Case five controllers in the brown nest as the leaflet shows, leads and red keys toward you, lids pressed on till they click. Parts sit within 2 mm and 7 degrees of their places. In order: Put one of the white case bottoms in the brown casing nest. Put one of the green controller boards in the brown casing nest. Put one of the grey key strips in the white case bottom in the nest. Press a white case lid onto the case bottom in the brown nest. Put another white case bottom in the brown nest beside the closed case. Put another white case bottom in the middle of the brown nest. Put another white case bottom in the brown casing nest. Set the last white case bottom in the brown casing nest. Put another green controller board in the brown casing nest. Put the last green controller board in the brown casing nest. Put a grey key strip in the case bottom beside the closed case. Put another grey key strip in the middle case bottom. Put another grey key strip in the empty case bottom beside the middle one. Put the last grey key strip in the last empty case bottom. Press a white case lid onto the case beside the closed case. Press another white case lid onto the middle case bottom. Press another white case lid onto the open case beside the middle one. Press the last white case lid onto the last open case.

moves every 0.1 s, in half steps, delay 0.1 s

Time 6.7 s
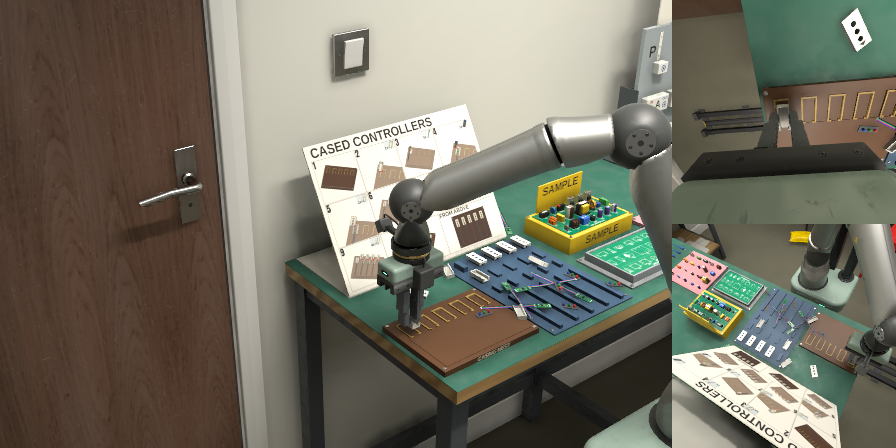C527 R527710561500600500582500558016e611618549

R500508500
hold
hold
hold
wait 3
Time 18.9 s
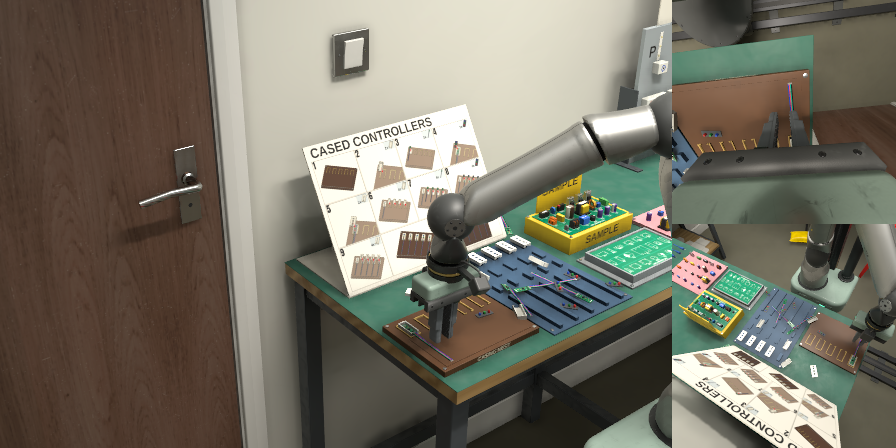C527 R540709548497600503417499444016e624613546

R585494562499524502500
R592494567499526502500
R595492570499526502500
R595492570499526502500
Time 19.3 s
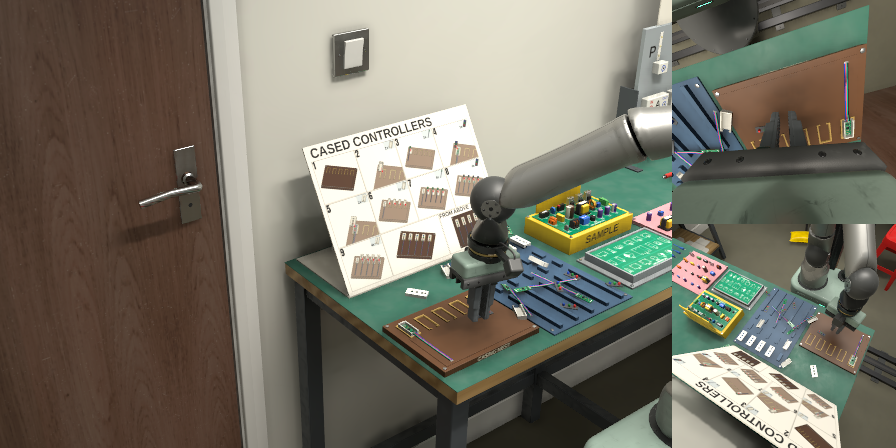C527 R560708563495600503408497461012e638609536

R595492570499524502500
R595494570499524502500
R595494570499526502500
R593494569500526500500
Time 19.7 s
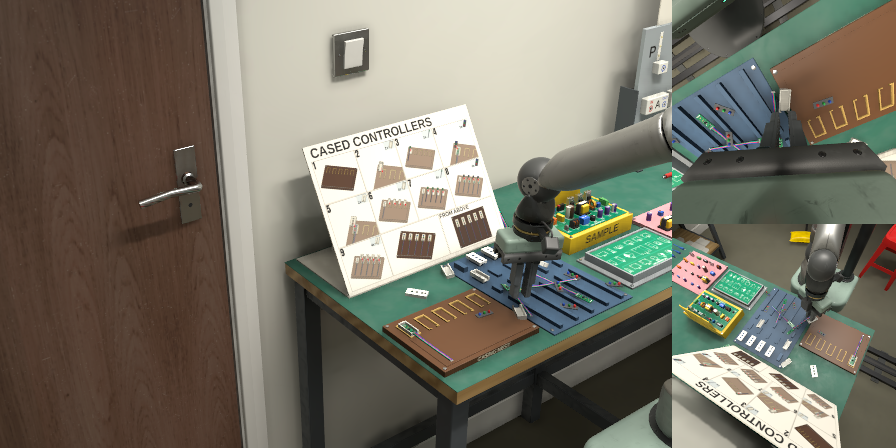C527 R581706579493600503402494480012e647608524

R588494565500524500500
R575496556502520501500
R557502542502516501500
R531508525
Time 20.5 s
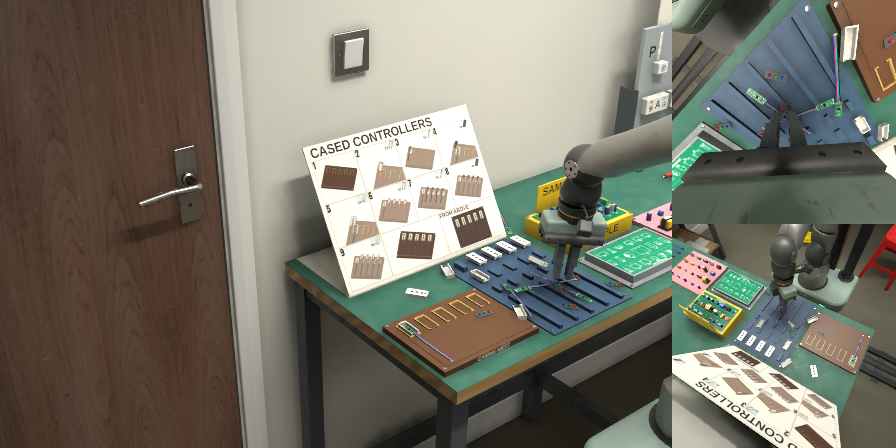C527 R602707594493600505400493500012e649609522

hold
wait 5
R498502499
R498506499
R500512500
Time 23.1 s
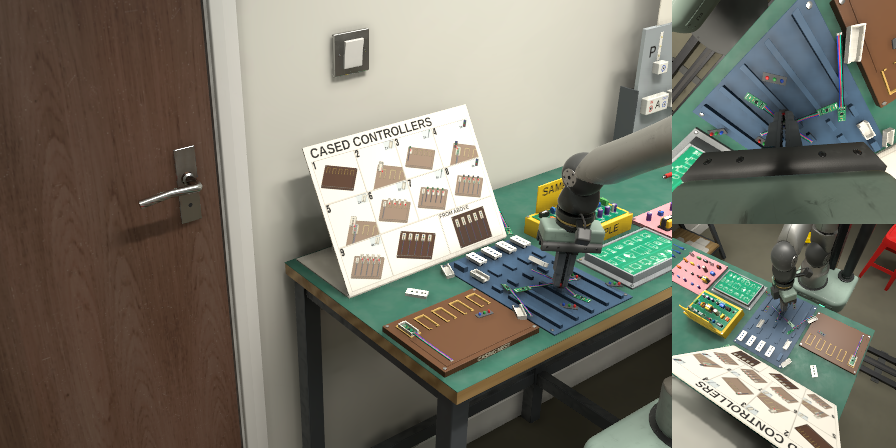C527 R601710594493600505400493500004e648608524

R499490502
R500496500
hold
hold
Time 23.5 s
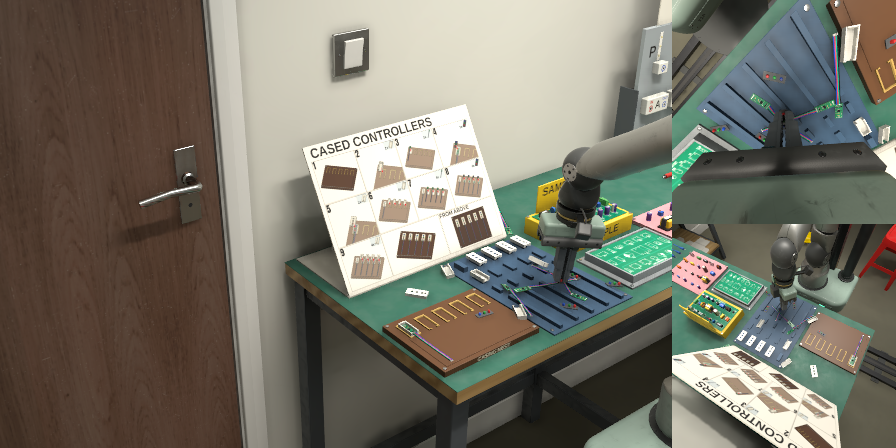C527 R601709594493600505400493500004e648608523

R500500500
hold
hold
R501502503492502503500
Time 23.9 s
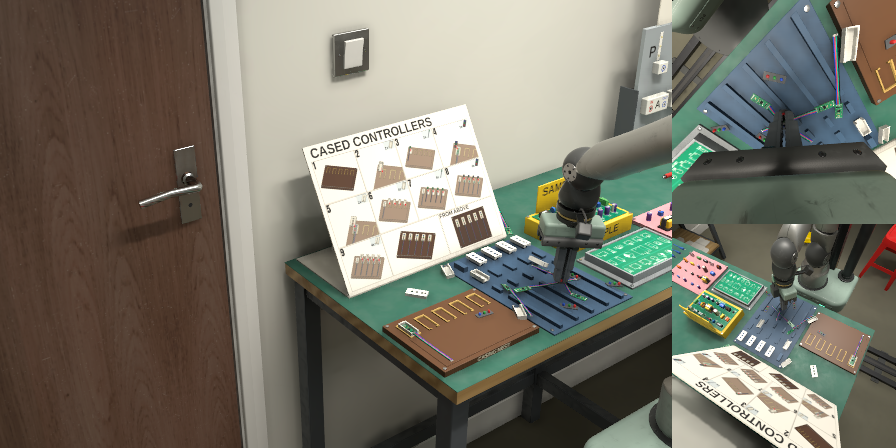C527 R601708594493600505400493500004e649608523

R503502503486504507500
R505504504478506511500
R505504504471508514500
R505508504473508513500
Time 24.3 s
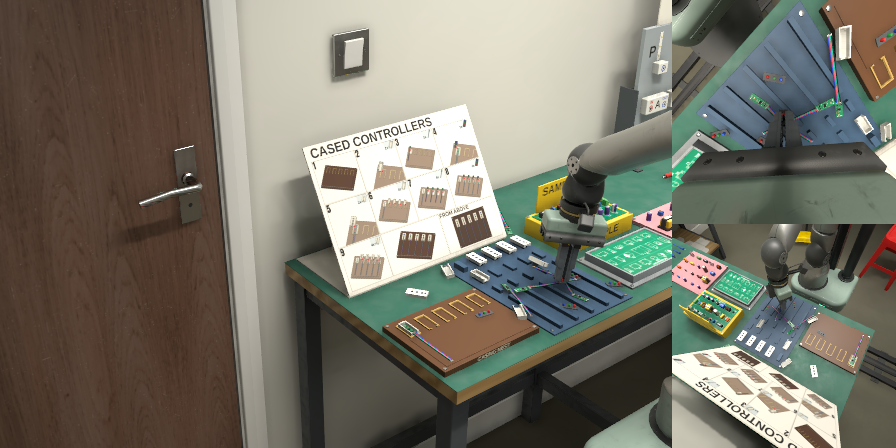C527 R602709595486599492401487505004e648608527

R504508501481506510500
R502510501
R501514503
R500514500500500500500
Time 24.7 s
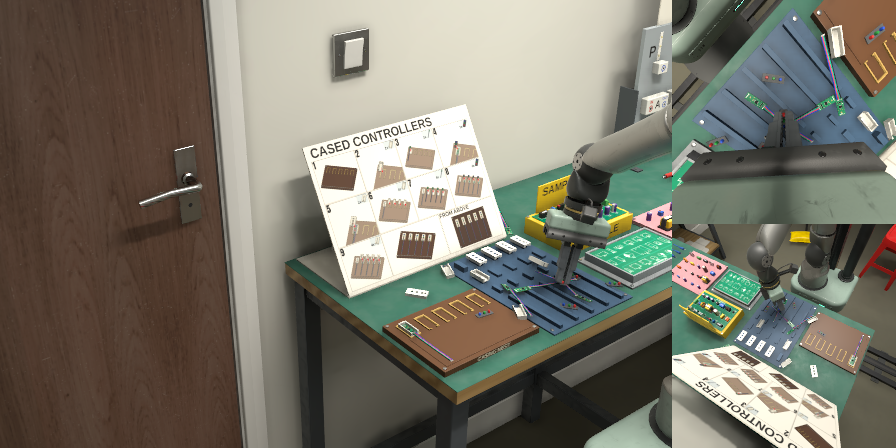C527 R603711595480596481402482510004e646608535

R500514500
R500510500
R500506500
R500504500
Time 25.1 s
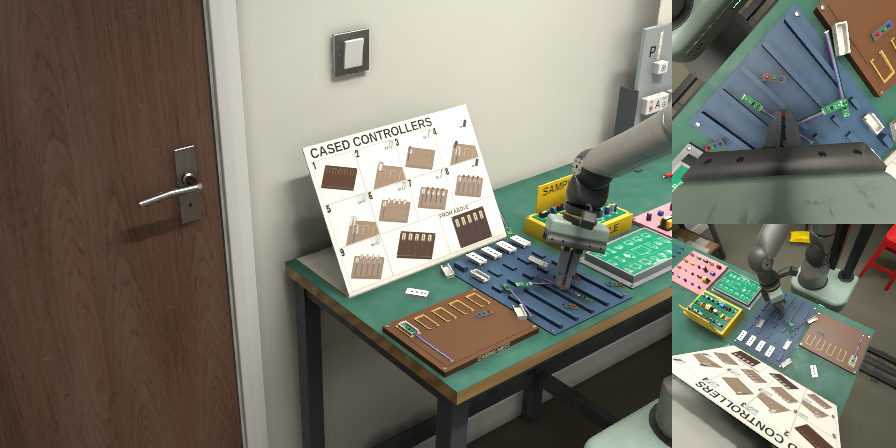C527 R603713595480596481402482510004e646609536

hold
hold
R500500500
hold
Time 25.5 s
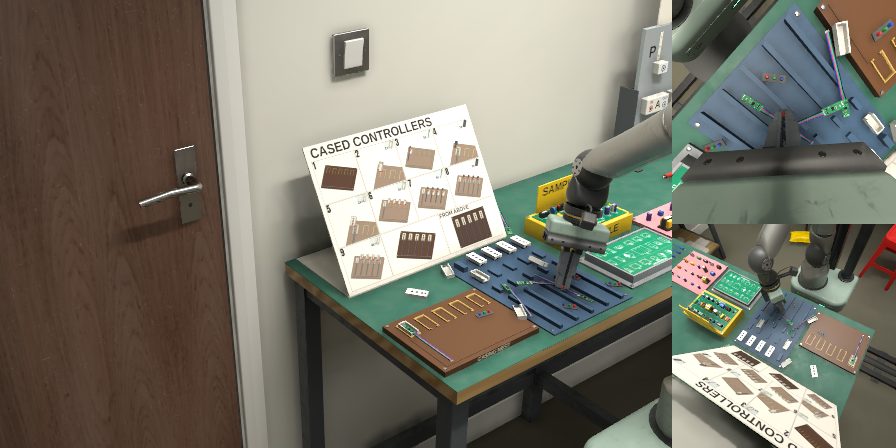C527 R603713595480596481402482510004e646609536

hold
hold
R500500500500500500510
hold
hold
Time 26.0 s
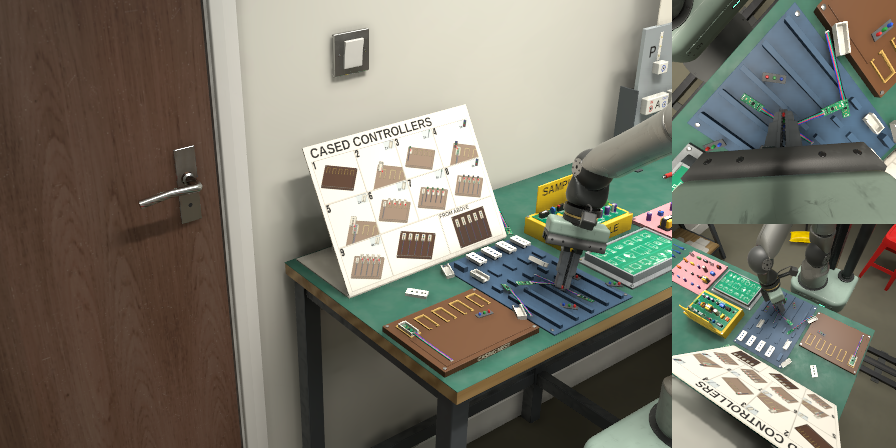C527 R603713595480596481402482510014e646609536

hold
hold
R502496501
R503488499
R504484500
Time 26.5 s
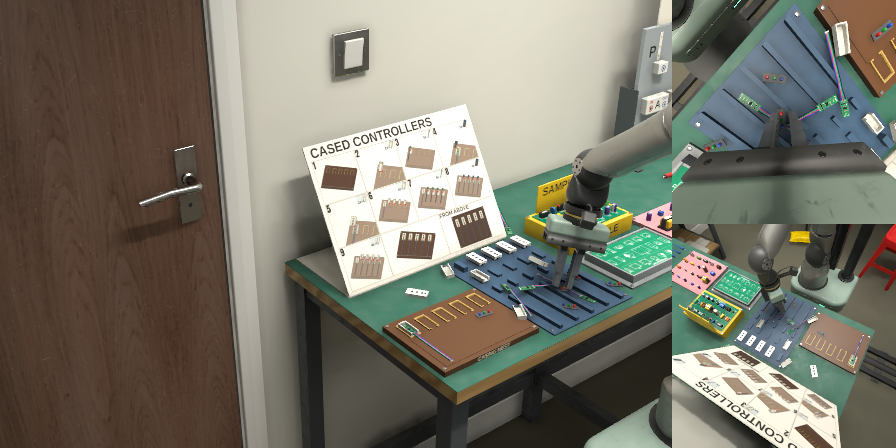C527 R603713595480596481402482510014e646609536

R504484500
R502490501
hold
hold
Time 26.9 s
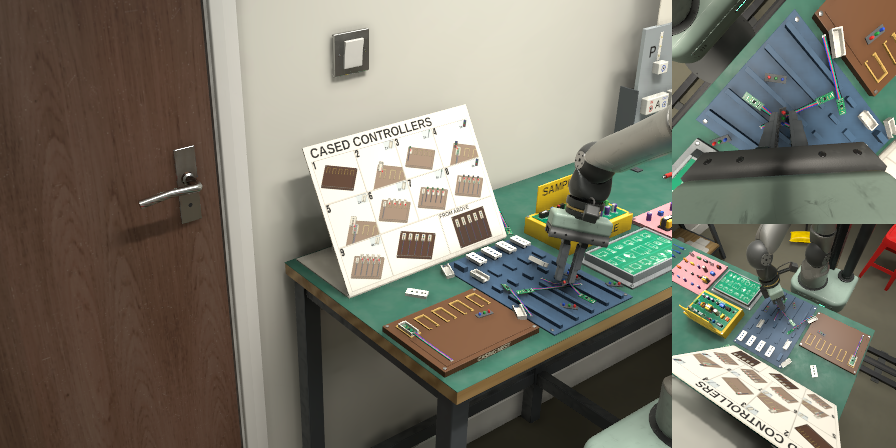C527 R604710595480596481402482510014e646608534

hold
hold
hold
hold
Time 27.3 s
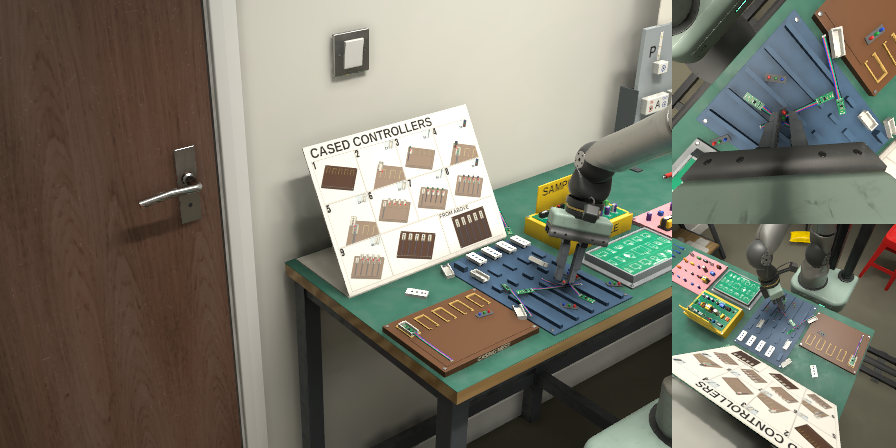C527 R604710595480596481402482510014e646608534

hold
hold
hold
hold
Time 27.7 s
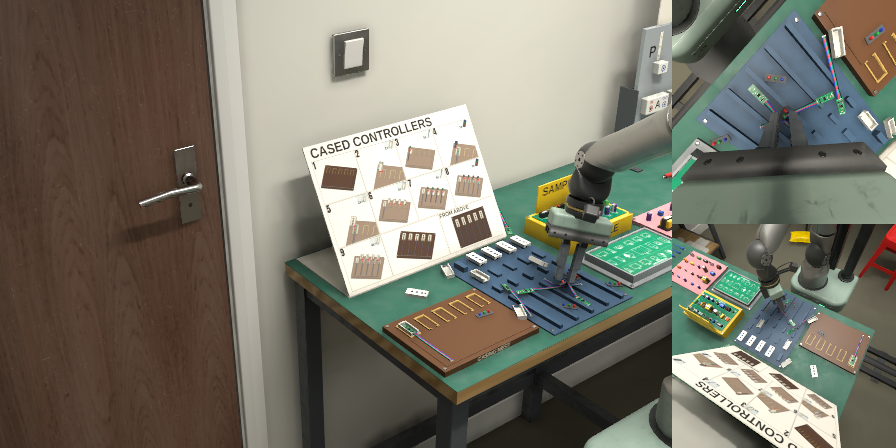C527 R604710595480596481402482510014e646608534

hold
hold
R500504500
R500508500
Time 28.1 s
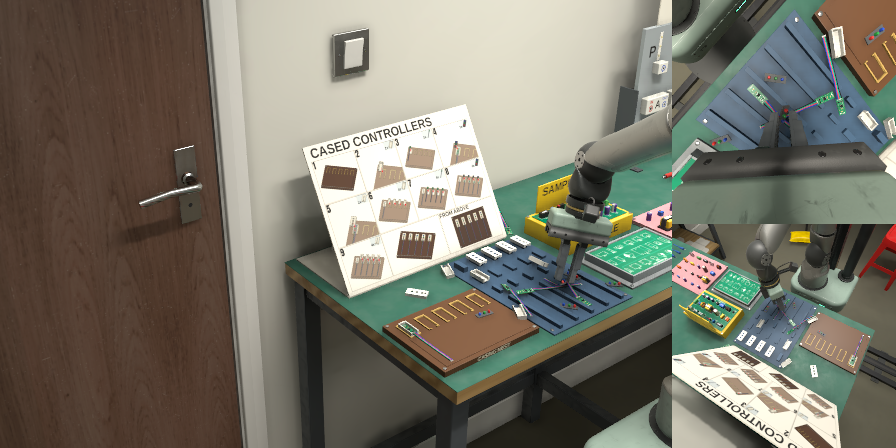C527 R604710595480596481402482510014e646608534

R500510500
R500510500500500500512
R500508500
hold
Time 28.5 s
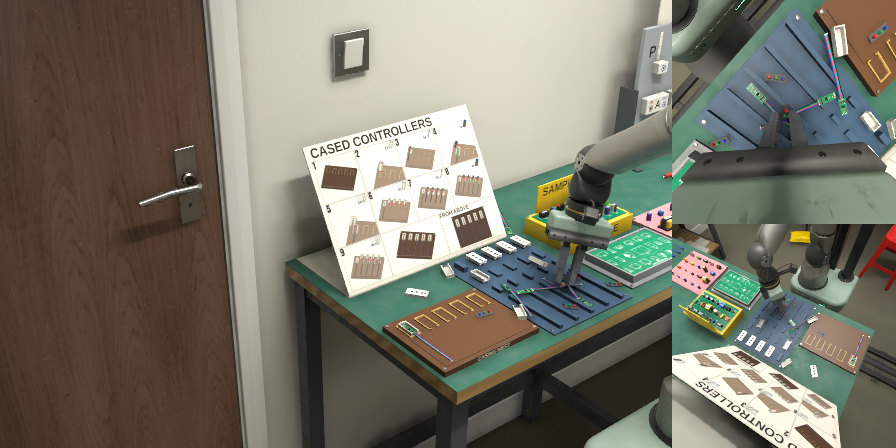C527 R604711595480596481402482510017e646608535

hold
R500498500
R502490501
R503482499
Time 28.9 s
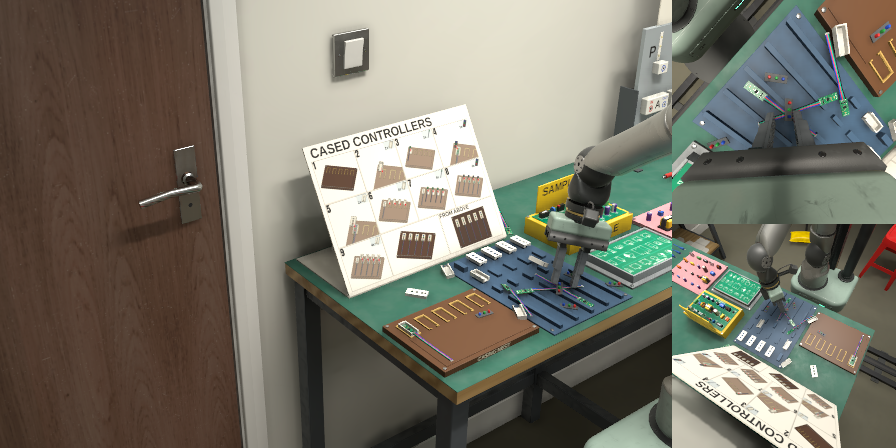C527 R604712595480596481402482510026e646609535

R504478500
R504480500
R502488501
R500496500
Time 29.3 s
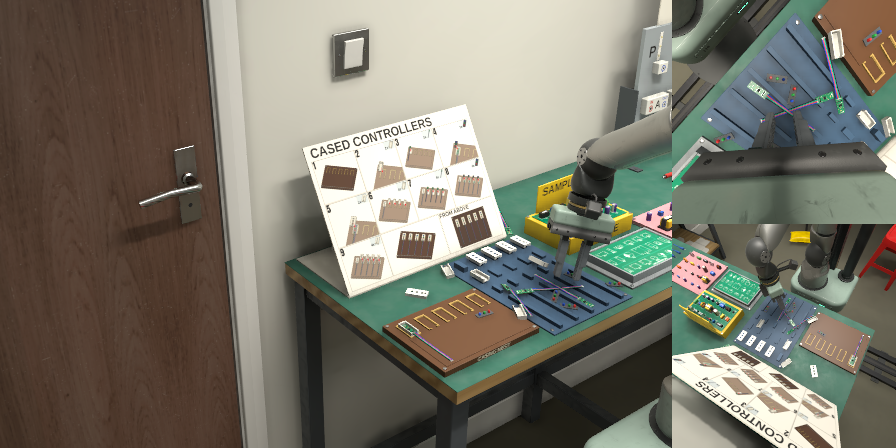C527 R604708595480596481402482510026e647608533

hold
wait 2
R491500494501506498500
R478498489503514497486
R454496475505532493500
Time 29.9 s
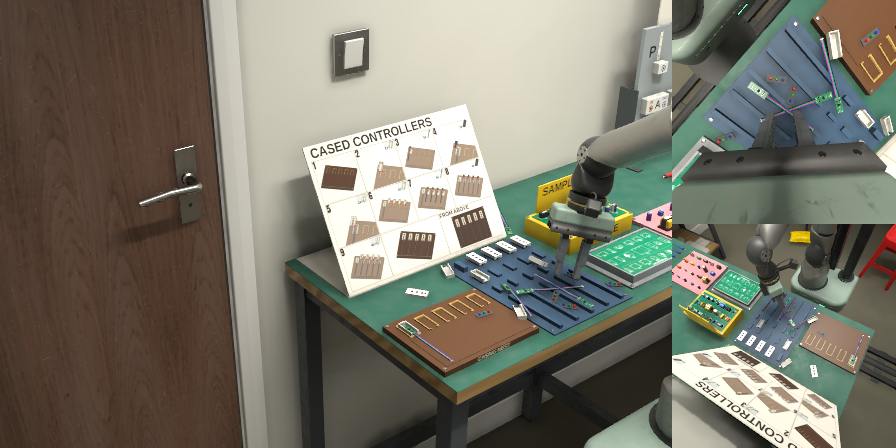C527 R604707595480596482402482512026e647608532

R428496460506550490500
R410496451508558486500
R404494449507564483500
R404492449505566483500
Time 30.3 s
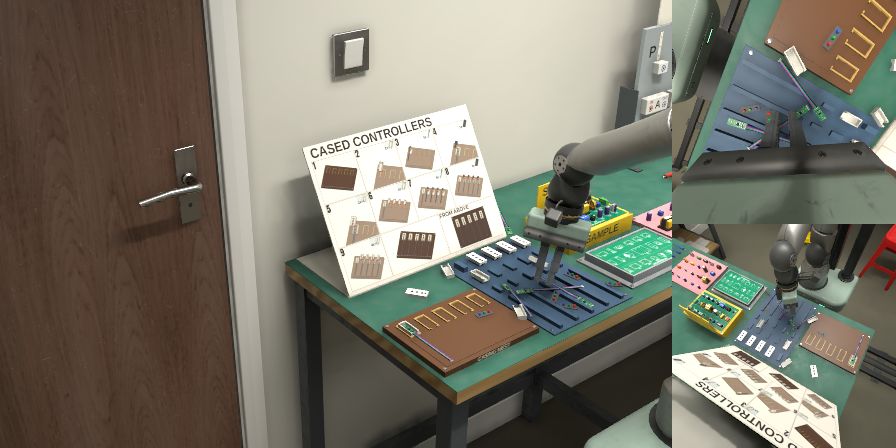C527 R589706587484598493410488543012e647608526

R406494450502564484500
R412496452500560485500
R422500458499554487500
R446506472499536491500
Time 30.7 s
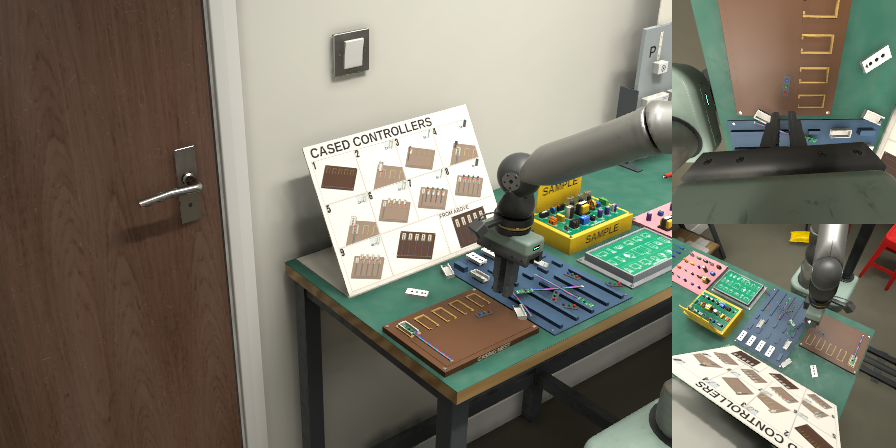C527 R571705577494600500435496576012e642609533

R475510486497518497500
R493510495498508499500
R498510499
hold
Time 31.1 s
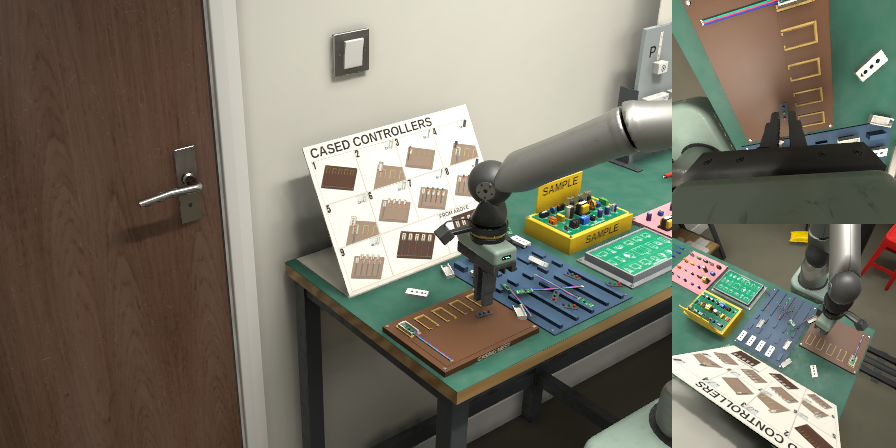C527 R561707572500600500455500589012e636610540

hold
hold
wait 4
R500504500
R500506500502500501500
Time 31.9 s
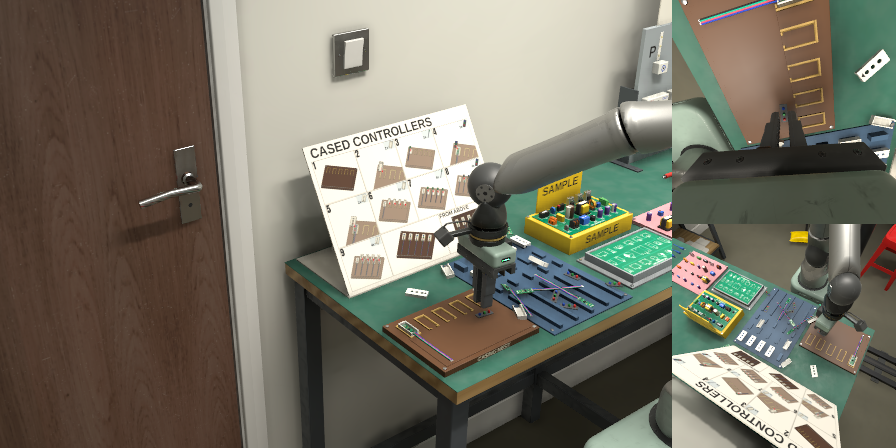C527 R561707572500600500455500589012e636610540

R501512498
R501516498502500501500
R500518500
R500516500
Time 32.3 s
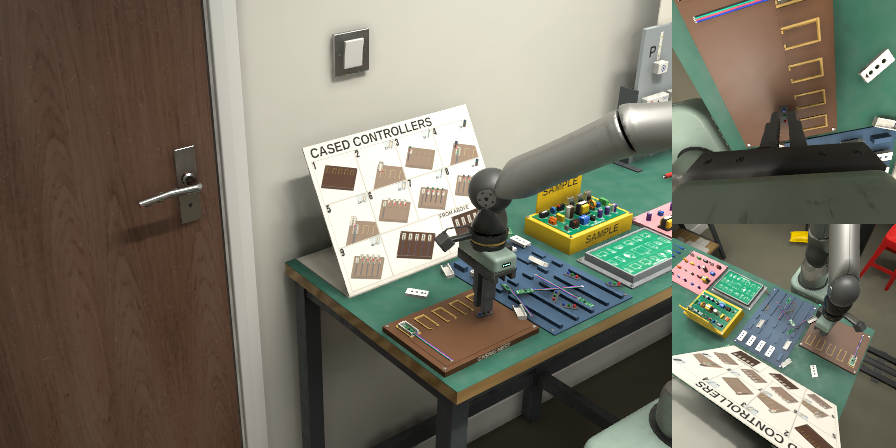C527 R561710572500600501455499589012e636610540

R499514502
R500508500
R500504500
hold
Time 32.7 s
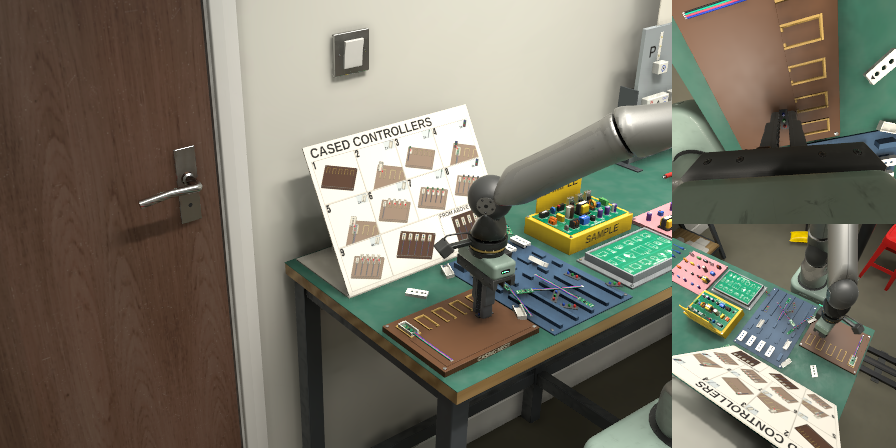C527 R561713572500600501455499589012e635610542

hold
R500500500500500500488
hold
hold
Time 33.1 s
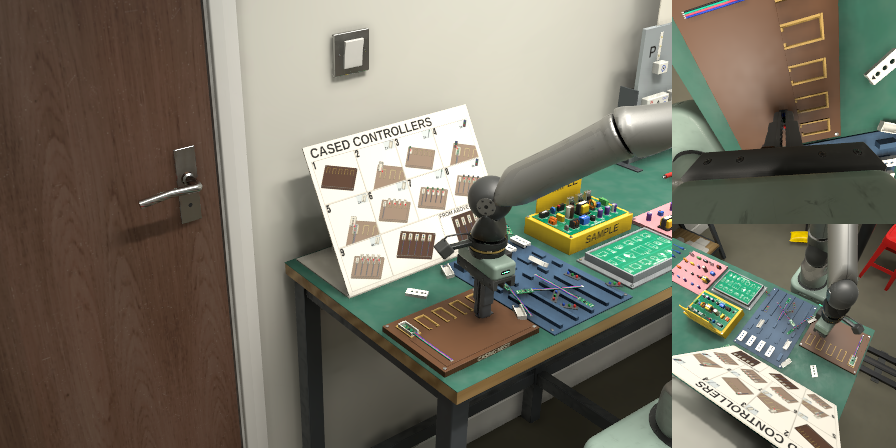C527 R561713572500600501455499589004e635610542

hold
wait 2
R500492500
R500486500
R496480499500504500500
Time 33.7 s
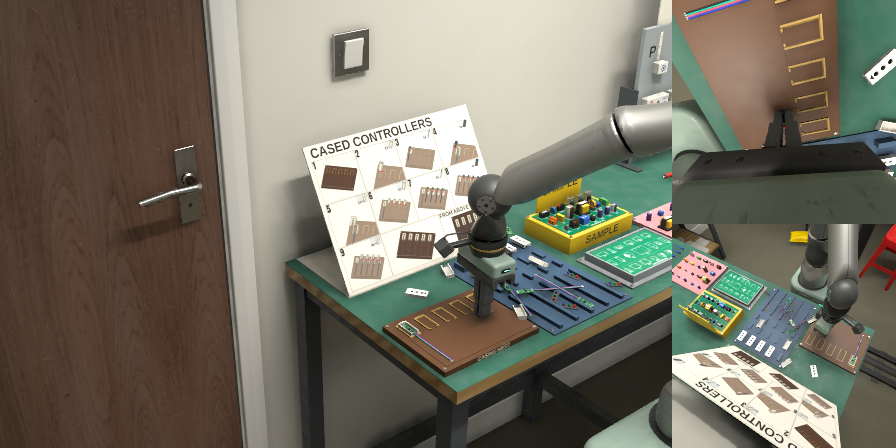C527 R561712572500600501455499589004e635610542

R488480497500514500500
R467486491500538500500
R446492485498564499500
R428496480498582499500
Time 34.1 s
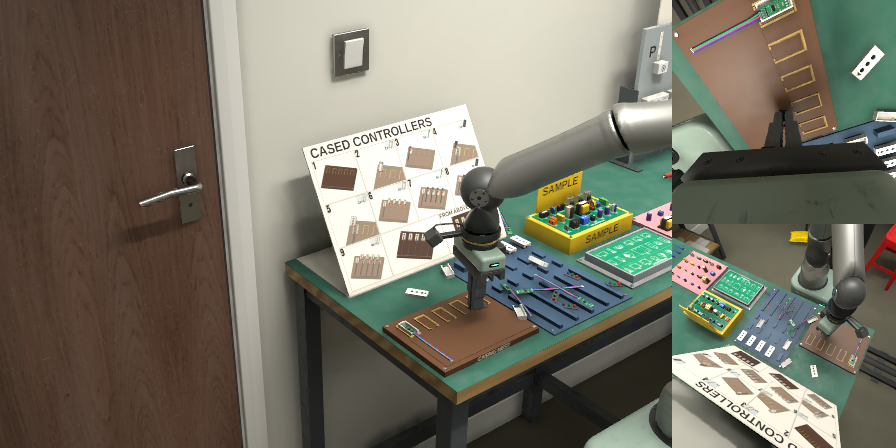C527 R558708571500600501468499595004e634610542

R419498476500594500500
R413498476499600502500
R415498477499600502500
R425500479499590502500
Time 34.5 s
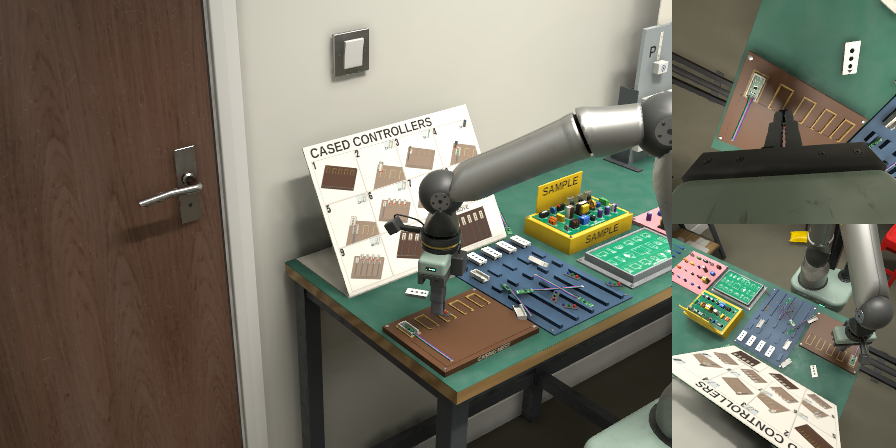C527 R538707565500600500545500589004e622614549

R436502481499574502500
R461508489499548502500
R483514495500524500500
R494510498
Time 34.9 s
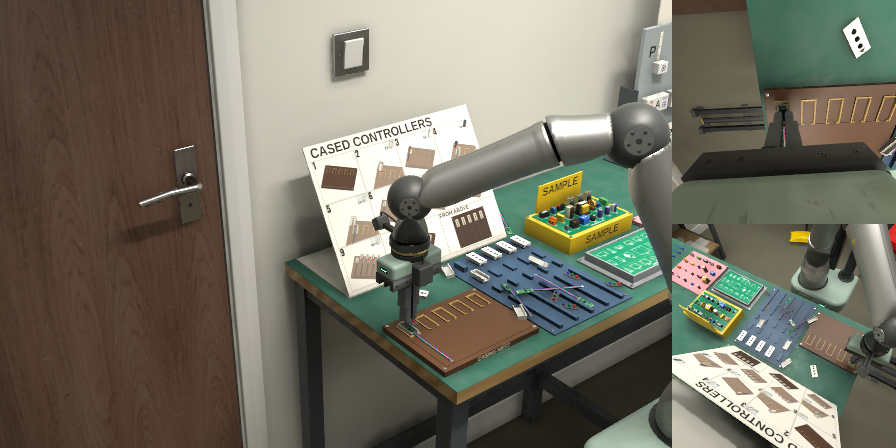C527 R527708562500600500580500560004e611619551

R498508499
hold
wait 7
R502502501
R502506501
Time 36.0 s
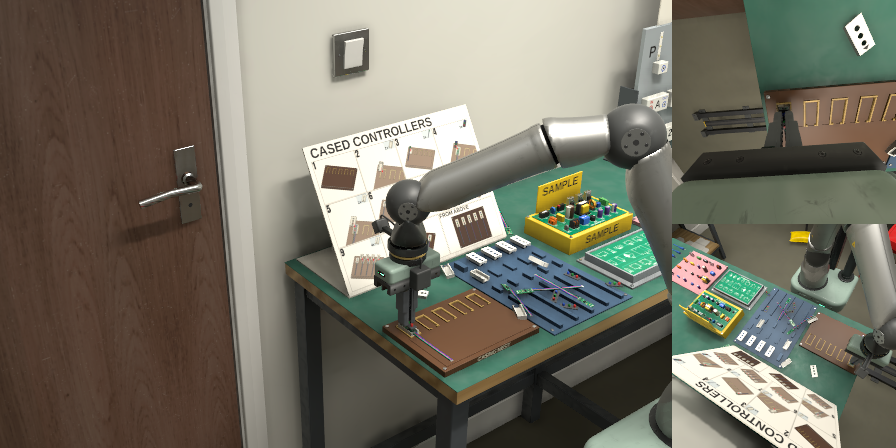C527 R526710562500600500582500558004e610620551

R500508500
R500508500500502500500
R500506500
hold
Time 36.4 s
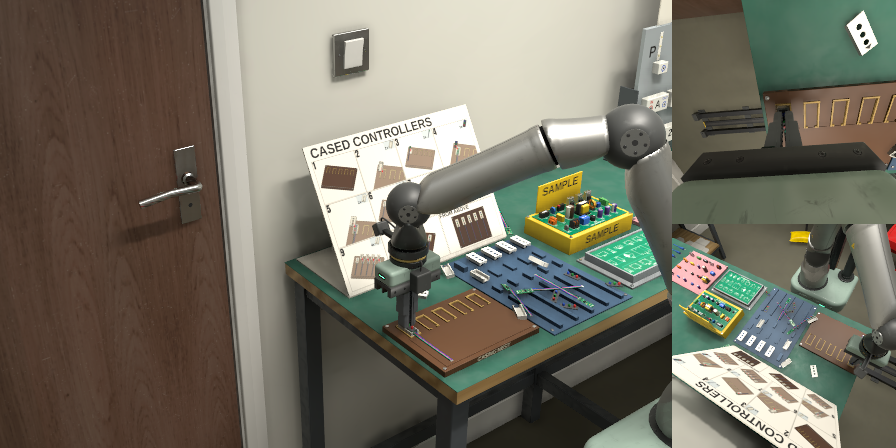C527 R526711562500600500582500557004e610620551

hold
hold
R500500500500500500510
hold
